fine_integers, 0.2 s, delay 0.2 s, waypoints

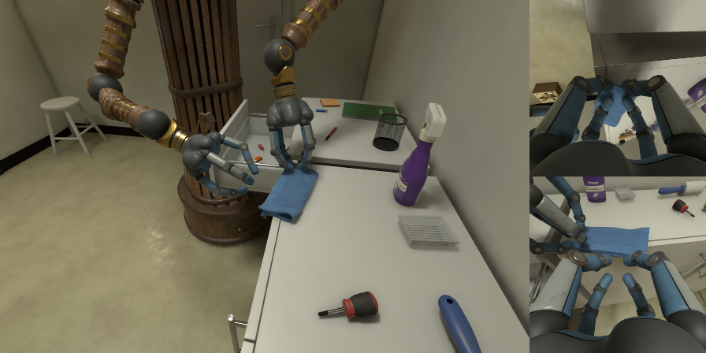R 718 -248 826, 73 54 -41, 19 -74 -64, 36, tips 0 -28 179, 27 0 179, 0 28 179, -28 0 179. L 735 -97 828, 41 -6 -91, -1 100 -7, 28, tips 0 24 179, 24 0 178, 0 -24 179, -24 0 179. Camera 1188 -504 1223, -67 45 -59, 56 83 -1
71834,-24822,82633,-21633,1545,-10678,3591,0,-2799,17901,2739,26,17898,6,2752,17889,-2792,-7,17892,73514,-9660,82804,-326,27213,-870,2827,0,2398,17861,2355,26,17832,36,-2389,17940,-2436,28,17896

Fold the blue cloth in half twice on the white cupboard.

71860,-24746,82634,-21655,1509,-10705,3574,0,-2758,17901,2729,26,17898,6,2738,17893,-2754,-6,17889,73011,-10012,82769,-297,27197,-1001,2807,0,2477,17924,2467,-31,17954,29,-2428,17953,-2429,27,17900
